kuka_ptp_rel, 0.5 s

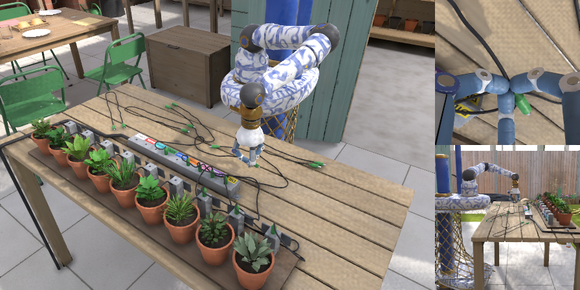R joints -81 75 -74 106 -101 -71 54, 449 243 52, 0 1 -100, -26 97 1, 2, tips 0 -7 133, 9 6 133, -8 3 132. Torso joints 562. Base. Camera 1183 677 736, -64 -49 -58, -60 80 -1

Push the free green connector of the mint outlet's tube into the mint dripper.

PTP_REL {A1 -0.80, A2 -7.49, A3 -7.54, A4 3.02, A5 -0.49, A6 5.51, A7 -29.00}
GRIP(0.0)
SET_index({index_x -1.7, index_y -1.0, index_z -0.4})
